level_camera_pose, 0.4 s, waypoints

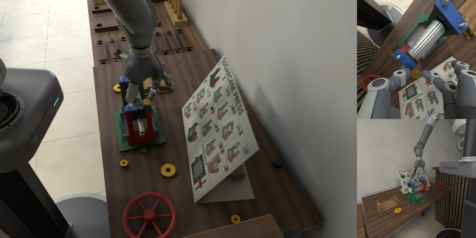R -102 632 679, 0 100 0, 59 0 81, 25, tips 0 -26 176, 30 95 177, 0 23 177, -30 95 176. Base. Camera 845, 0 73 69, 100 0 0
R474658420500600500559500581025t500500500i500500500m500500500r500500500 B500500500

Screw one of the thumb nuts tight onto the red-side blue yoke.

R483653415500600500559500581038t500494500i500521488m500506501r500520489
